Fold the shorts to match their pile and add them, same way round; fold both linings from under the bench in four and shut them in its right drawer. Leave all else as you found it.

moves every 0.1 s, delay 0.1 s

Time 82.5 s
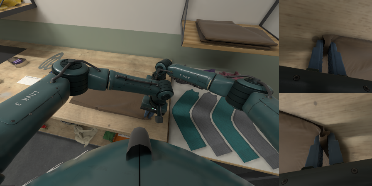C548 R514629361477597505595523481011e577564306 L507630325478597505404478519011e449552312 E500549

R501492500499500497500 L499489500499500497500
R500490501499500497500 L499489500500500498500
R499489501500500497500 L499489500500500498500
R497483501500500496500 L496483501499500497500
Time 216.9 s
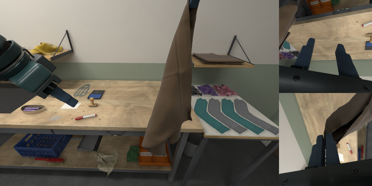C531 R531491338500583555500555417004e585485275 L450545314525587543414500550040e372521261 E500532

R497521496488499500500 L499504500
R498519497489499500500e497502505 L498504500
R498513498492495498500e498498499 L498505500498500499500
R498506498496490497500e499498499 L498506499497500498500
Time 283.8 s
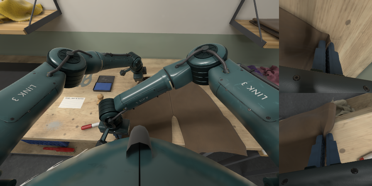C549 R476628299500600500401500512004e542542312 L502625390522589540493461592003e449546313 E500549

R510484500500499500495 L501494500498490496500
R509483500 L500495500498490496500
R509484500500499500500 L501495500497489495500
R509485500 L500495501497488494500
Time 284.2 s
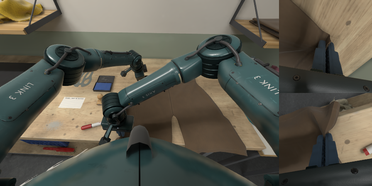C549 R480621299500600500401500510003e547537313 L502622390522589540476466591003e449544313 E500549

R509486501500499500500 L500495501497486494500
R509487500500498500500 L501496500497486494500
R509487500 L501497500497486494500
R509487500 L501496500496485494500e503495500
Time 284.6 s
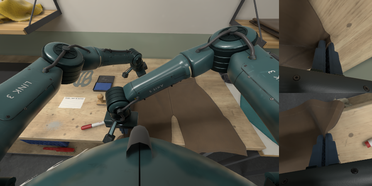C549 R484615299500600500400500508003e552533314 L503620390522589540455473585003e449543313 E500549

R510487501500499499500 L500496500496485494500
R510487501500498500500 L501495500497486493500
R509487500499498500500 L501497499497486493500
R509487500 L501496500497486494500e498502501
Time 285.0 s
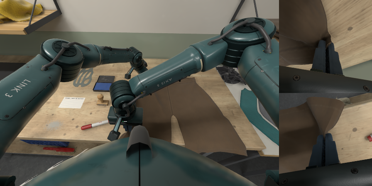C549 R488610299500600500400500506003e557529313 L503619390522589540435483574003e449541313 E500549

R509488500500499500500 L501496500497486494500e499500501
R509490500500499500500 L500496500497485494500
R509491500500499499500 L501496500497486494500
R508492501500498499500 L502497500496486494500
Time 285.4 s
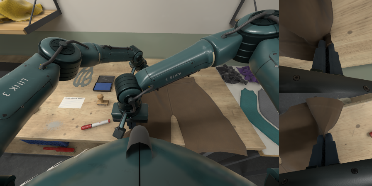C549 R492605299500600500400500505003e561526313 L503617390522589540420493559003e448540313 E500549

R508492500 L501497500497486493500
R509492500500499500500 L501497500497486494500
R509492500 L501496500497487494500
R509492501500499500500 L502496500497487494500
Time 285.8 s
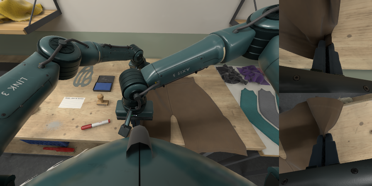C549 R496601299500600500400500503003e566524312 L504615390522589540409504541003e449540313 E500549

R509492501 L501497500497486494500
R509492500500499500500 L501497500497486494500
R509492499500498500500 L501497500497486494500
R509492500 L501497500497486494500
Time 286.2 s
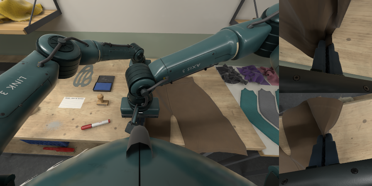C549 R500598299500600500400500501003e570522311 L505614390522589540403514521003e449539313 E500549

R508493500499499500500e506498497 L501497499497487494500e502495500
R505496501e506495498 L501498500498492496500
hold
R500500500 L500500500
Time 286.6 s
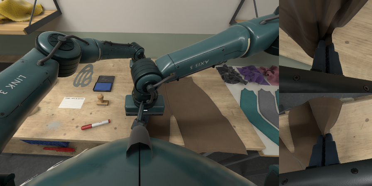C549 R502596299500600500400500500003e573521310 L505613390522589540402520509003e449538313 E500549

hold
hold
hold
hold
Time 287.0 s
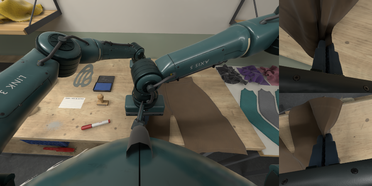C549 R502596299500600500400500500003e573520310 L505614389522589540402520509003e449538313 E500549

hold
hold
hold
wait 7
B500497500
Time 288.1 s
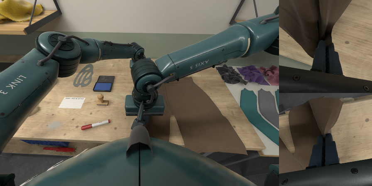C549 R502596299500600500400500500003e573520310 L505614389522589540402520509003e449538313 E500549

B500492500
B500488500
B500484500
B501480500
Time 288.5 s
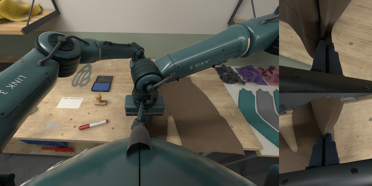C549 R502596299500600500400500500003e572520310 L505614389522589540402520509003e448538313 E500549

B501476500
B501473501
B500470501
B500467500
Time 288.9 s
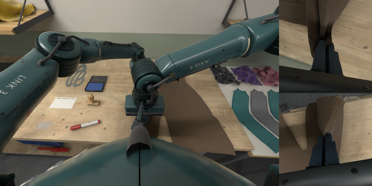C549 R502596299500600500400500500003e571520310 L505613389522589540402520509003e448538313 E500549

L500500500 B500465500
B501464500
B501463500
B501462500
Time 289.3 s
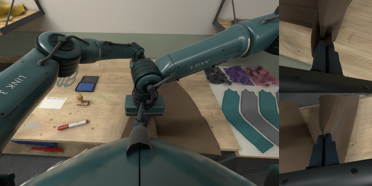C549 R502596299500600500400500500003e573520310 L505614389522589540402520509003e449538313 E500549

B501462501
B501463501
B500464500
B500465500
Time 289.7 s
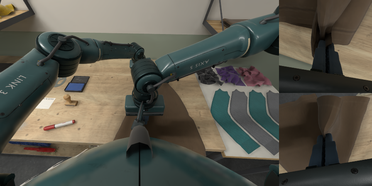C549 R502596299500600500400500500003e573520310 L505614389522589540402520509003e449538313 E500549

B501467500
B501470501
B500474501
B500476500
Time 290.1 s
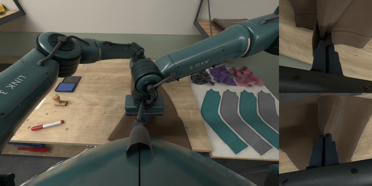C549 R502596299500600500400500500003e573520310 L505614389522589540402520509003e449538313 E500549

B501480500
B501484500
B500488500
B500492500
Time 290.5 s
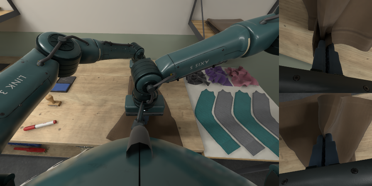C549 R502596299500600500400500500003e572520310 L505614389522589540402520509003e448538313 E500549

hold
hold
hold
hold
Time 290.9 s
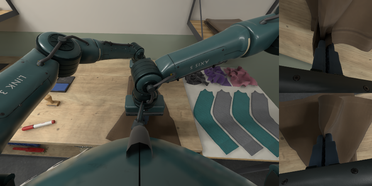C549 R502596299500600500400500500003e573520310 L505614389522589540402520509003e449538313 E500549

hold
hold
hold
hold
R504502499 L501500500499494497500
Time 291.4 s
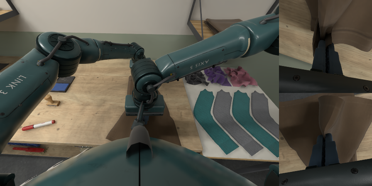C549 R502596299500600500400500500003e573520310 L505614389522589540402520509003e449538313 E500549

R508504499500499500500 L501501500497489495500
R509505499 L501501500497487494500
R509505498500499500500 L501501500497487493500
R508505498500499500500 L501501501497487493500
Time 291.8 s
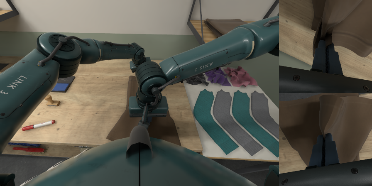C549 R506598299500600500400500499003e576521309 L505614389523589540405529491003e449538313 E500549

R509504499500499500500 L501501501497487494500
R509505499500498500500 L501501500497487494500e498504500
R509505499 L501501500497487494500
R509505498 L501502500497487493500
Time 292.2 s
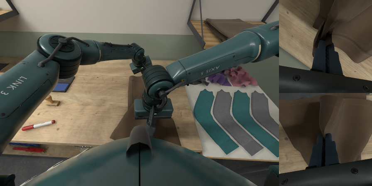C549 R510600298500600500400500497003e580522308 L506614390523589540411536471003e449539313 E500549

R509504498500499500500 L501501500497487493500
R509505499 L501502500497487494500
R508505499500499499500 L501501501497487494500
R509505498 L501501500497487494500
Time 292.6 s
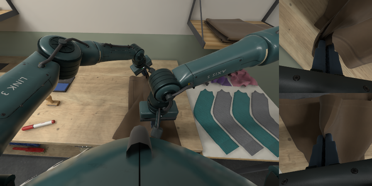C549 R513602298500600500400500496003e583523307 L506615390524588540423542453003e449540313 E500549

R509505498500499500500 L501501500497487493500
R509506499 L501502501497487493500
R508507499500499500500 L502503501497487494500
R508508499500498500500 L502504500497487494500
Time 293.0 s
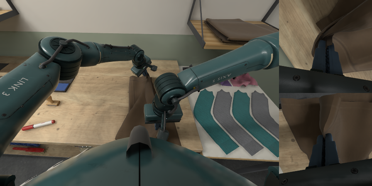C549 R517605297500600500400500495003e587525306 L507616390525588541438547437003e449540313 E500549

R508509498 L502504500497487494500
R509509498499499500500 L502503501497487493500e504501500
R509509499 L502503501497487493500
R508508499500499500500 L502504501497487494500
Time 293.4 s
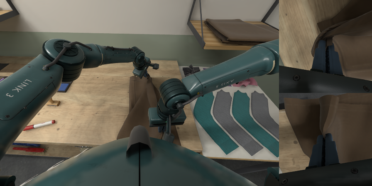C549 R521610297500600500400500493003e590528305 L508618390525588541456548424003e450542313 E500549

R508509499 L502505500497487494500
R508508499500499500500 L501504501497487493500e499506500
R508508498500498500500 L501503501497487493500e499507501
R508508498 L501503502497487494500
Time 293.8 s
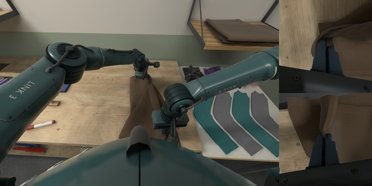C549 R524613296500600500400500491003e593529304 L508619390526587541476547415003e451543313 E500549

R508508498 L502503501497487494500
R509509498499499500500 L502504501497487493500
R508509499 L501504501497487494500
R505505499 L500502501498492496500
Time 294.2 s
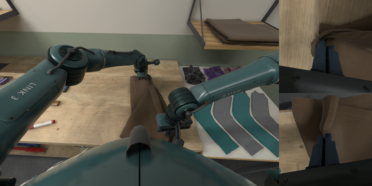C549 R528616296500600500401500490003e596531302 L509621390526587542497544410003e452545313 E500549

L500500502500497499500
hold
hold
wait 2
R493489500e494490503 L495492501500502502500
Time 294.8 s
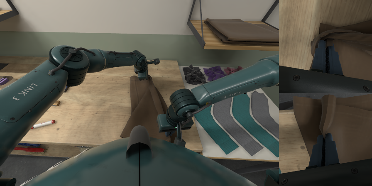C549 R528617296500600500401500490003e596532302 L509621390526587542500543410003e452545313 E500549

R486478500500501500500 L490485501500503504500
R483473500 L487482501500504505500
R484473500499501499500 L488482500499504505500
R485473501 L489482500499504505500
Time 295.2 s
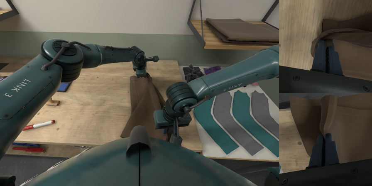C549 R523607296500600500400500491003e591525304 L505615390523589540493543410003e448539313 E500549

R484474502500501500500 L489482501499504505500e497484500
R484474501500502500500 L488482501499504506500e497484499
R484474501 L488482500499504506500
R482478501500501500500 L486485499499506506500
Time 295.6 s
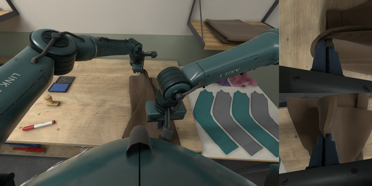C549 R516596297501600500400501493003e586519305 L501608390519591537485540410003e446534314 E500549

R479481501 L484486499499507506500
R478483501500501500500 L483487499498507505500
R478483501e481489504 L482487499498508505500
R479483502500501500500e481489503 L482487499498508506500
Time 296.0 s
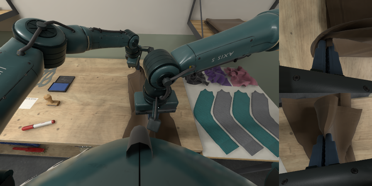C549 R507587297500600500400500494003e577514307 L494602389515593534473537411003e441530313 E500549

R479483502500502500500e481490502 L483488499498507506500
R478483501e481492502 L483488499498507506500
R478484501500501501500e480492501 L483488499498507506500
R475487501500501501500e477493501 L481490499497508506500
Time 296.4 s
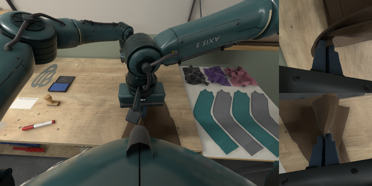C549 R498580298500600500400500496003e569510308 L486597389510595530460531414003e438526313 E500549

R471491501500502500500 L479494499497510506500
R469492502 L477495499497510507500
R469492502500501500500 L477495499497510507500
R470493501500502501500 L478495499497510507500
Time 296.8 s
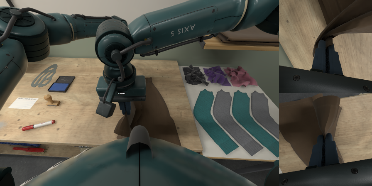C549 R485576298501600500400501498003e556509308 L477594388505597525446523419003e435526313 E500549

R472493501 L480496499497510506500
R482496501 L487497499498506504500
hold
hold
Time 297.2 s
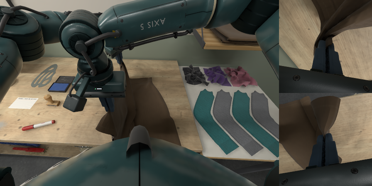C549 R476574299500600499400500500003e549509308 L470592388501598521436517425003e433525312 E500549

hold
L500500500
hold
hold
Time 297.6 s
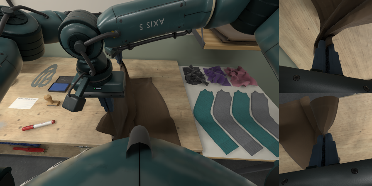C549 R476574299500600500400500500003e549509308 L470592388500598521436516425003e433525312 E500549

hold
hold
hold
hold
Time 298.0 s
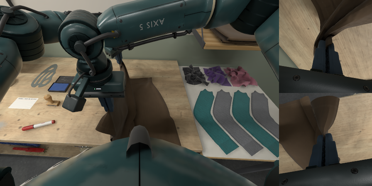C549 R476574299500600500400500500003e549509308 L470592388500598521436516425003e433525312 E500549

hold
hold
hold
hold
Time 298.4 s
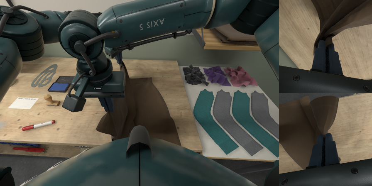C549 R476574299500600500400500500003e549509308 L470592388500598521436516425003e433525312 E500549

hold
hold
hold
hold
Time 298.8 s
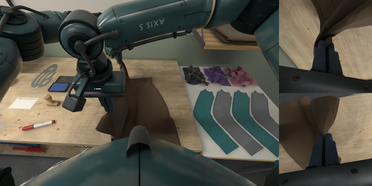C549 R476574299500600500400500500003e549509308 L470592388500598521436516425003e433525312 E500549

hold
hold
hold
R497494499500500501500 L497498502500503501500
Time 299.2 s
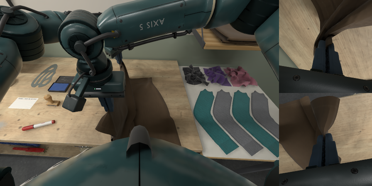C549 R476574299500600500400500500003e549509308 L470592388500598521436516425003e433525312 E500549

R493489498500500503500 L493495504501505502500
R492487498500500505500 L492494505501505503500
R492488498500501505500 L492494505501505503500
R492487498500500505500 L493495505501506502500
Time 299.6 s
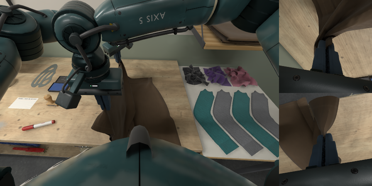C549 R474570298496600500400496500003e549508308 L468591389499598522431515429003e433525312 E500549

R492487497500500505500 L492495506501506502500
R492488497500500505500 L492495506501505503500
R493489497500500504500 L493495505501505503500
R496493498
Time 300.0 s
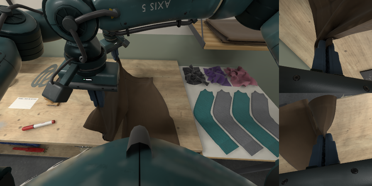C549 R470564297488599500401488500003e550506307 L464589391497597523424513436003e433525312 E500549

R498497499 L498498502
L499500501501500500500
hold
hold
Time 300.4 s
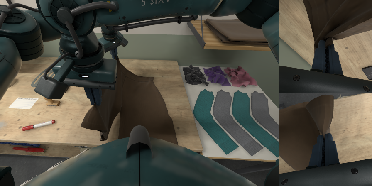C549 R469563297487599500401487500003e550506307 L463588392497597523423512437003e433525312 E500549

hold
hold
hold
hold
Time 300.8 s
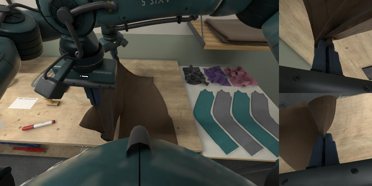C549 R469563297487599500401487500003e550506307 L463588392497597523423512437003e433525312 E500549

hold
hold
hold
hold
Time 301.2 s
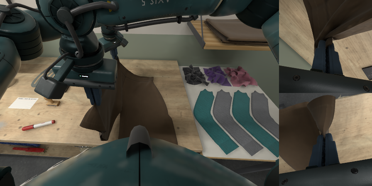C549 R469563297487599500401487500003e550506307 L463588392497597523423512437003e433525312 E500549

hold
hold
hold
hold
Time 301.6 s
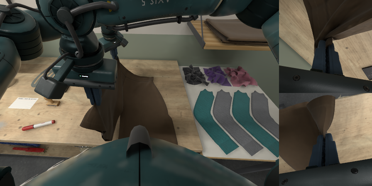C549 R469563297487599500401487500003e550506307 L463588392497597523423512437003e433525312 E500549

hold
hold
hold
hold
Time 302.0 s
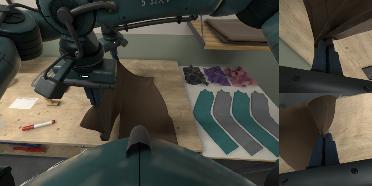C549 R469563297487599500401487500003e550506307 L463588392497597523423512437003e433525312 E500549

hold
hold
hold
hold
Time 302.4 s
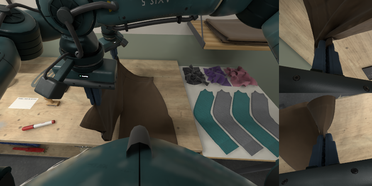C549 R469563297487599500401487500003e550506307 L463588392497597523423512437003e433525312 E500549

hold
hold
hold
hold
